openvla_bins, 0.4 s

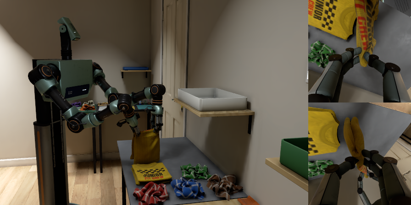R -93 173 1534, 24 73 64, -43 -51 75, 1, tips 0 -8 146, 12 11 146, -12 10 148. L 10 160 1599, -5 100 8, -53 -10 84, 2, tips 0 16 145, 12 -2 146, -12 -3 147. Base. Camera 1413, 1 -98 -18

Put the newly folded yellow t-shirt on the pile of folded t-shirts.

128 128 128 128 128 128 0 128 128 128 128 128 128 128 128 128 128 128 128 128 128 128 0 128 128 128 128 128 128 128 128 128 153 161 102
